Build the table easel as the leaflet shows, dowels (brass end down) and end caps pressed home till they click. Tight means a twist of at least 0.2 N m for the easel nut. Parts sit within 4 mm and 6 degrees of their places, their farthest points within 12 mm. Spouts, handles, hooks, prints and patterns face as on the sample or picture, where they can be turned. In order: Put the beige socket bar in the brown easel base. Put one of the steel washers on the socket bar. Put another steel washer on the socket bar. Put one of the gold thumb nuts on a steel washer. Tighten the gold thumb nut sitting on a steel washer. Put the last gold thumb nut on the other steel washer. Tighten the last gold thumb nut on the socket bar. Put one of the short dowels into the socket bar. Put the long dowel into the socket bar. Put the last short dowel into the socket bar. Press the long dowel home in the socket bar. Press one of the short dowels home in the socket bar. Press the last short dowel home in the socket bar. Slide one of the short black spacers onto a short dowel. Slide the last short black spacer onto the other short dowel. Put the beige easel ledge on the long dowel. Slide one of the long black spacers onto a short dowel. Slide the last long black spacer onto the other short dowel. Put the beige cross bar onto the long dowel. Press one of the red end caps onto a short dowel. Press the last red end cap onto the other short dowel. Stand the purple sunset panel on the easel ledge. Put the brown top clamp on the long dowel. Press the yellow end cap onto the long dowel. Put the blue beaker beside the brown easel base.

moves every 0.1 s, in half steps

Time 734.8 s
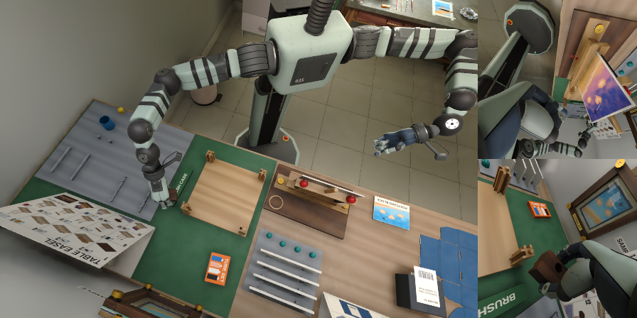C566 R448702303500600504515504401037t512513604i519563605m505563605r492536547e448652390 L621664330413507451521416450000t518463568i514460605m505463563r492466556e691624407

R587442487506512499500
R584442488504512501500
R586442489503510500500
R586442489504510498500
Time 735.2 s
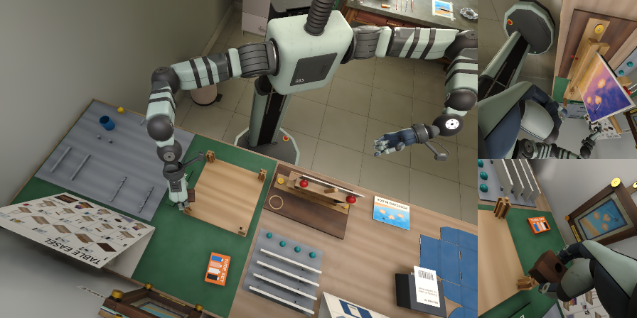C566 R464692301500600507508507401037t512513604i519563605m505563605r492536547e449644384 L621664330413507451521416450000t518463568i514460605m505463563r492466556e691624407

R586442489506512499500
R587442487506512499500
R587442487504510498500
R586444489504510498500
